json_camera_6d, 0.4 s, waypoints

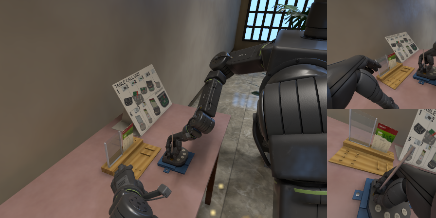R 36 190 856, -18 95 24, -72 -30 63, 13, tips 13 25 104, 20 50 105, 5 51 105, -9 36 47, -18 35 43. L -72 204 571, 22 42 88, 59 66 -46, 81, tips 13 10 103, 18 -89 104, 3 -89 105, -11 -90 102, -24 -88 86. Base. Camera 630, 0 -88 -47
{"right": {"position": [0.036, 0.190, 0.856], "rotation": [-0.669, 0.058, -0.741, -0.720, -0.295, 0.628], "gripper": 0.013, "thumb": [0.013, 0.025, 0.104], "index": [0.020, 0.050, 0.105], "middle": [0.005, 0.051, 0.105], "ring": [-0.009, 0.036, 0.047], "little": [-0.018, 0.035, 0.043]}, "left": {"position": [-0.072, 0.204, 0.571], "rotation": [0.778, -0.619, 0.103, 0.588, 0.662, -0.464], "gripper": 0.081, "thumb": [0.013, 0.010, 0.103], "index": [0.018, -0.089, 0.104], "middle": [0.003, -0.089, 0.105], "ring": [-0.011, -0.090, 0.102], "little": [-0.024, -0.088, 0.086]}, "base": [0.000, 0.000, 0.000]}

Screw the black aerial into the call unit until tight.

{"right": {"position": [0.036, 0.190, 0.856], "rotation": [-0.669, 0.057, -0.741, -0.721, -0.295, 0.627], "gripper": 0.017, "thumb": [0.012, 0.025, 0.104], "index": [0.020, 0.054, 0.105], "middle": [0.005, 0.054, 0.105], "ring": [-0.009, 0.034, 0.051], "little": [-0.018, 0.034, 0.047]}, "left": {"position": [-0.072, 0.204, 0.571], "rotation": [0.778, -0.619, 0.103, 0.588, 0.662, -0.464], "gripper": 0.081, "thumb": [0.013, 0.010, 0.103], "index": [0.018, -0.089, 0.104], "middle": [0.003, -0.089, 0.105], "ring": [-0.011, -0.090, 0.102], "little": [-0.024, -0.088, 0.086]}, "base": [0.000, 0.000, 0.000]}
